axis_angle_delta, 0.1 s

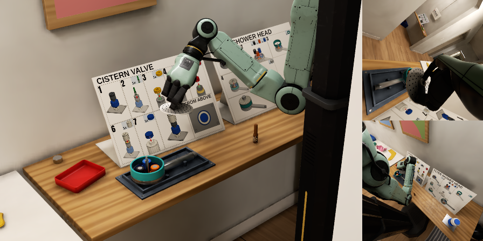R 252 362 188, 14 38 -91, -74 65 16, 8, tips 22 36 128, 24 73 131, 8 54 76, -13 52 67. Base. Camera -1078 979 908, 80 -38 -46, -45 -89 -4

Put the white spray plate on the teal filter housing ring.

position: -2.4 4.8 -0.8; rotation: -0.22 -0.18 0.96 7.3; gripper: 0.0; thumb: 0.0 0.7 -0.3; index: 0.2 -1.0 -0.5; middle: 0.0 0.0 0.0; ring: 0.0 0.0 0.0
base: 0.0 0.0 0.0
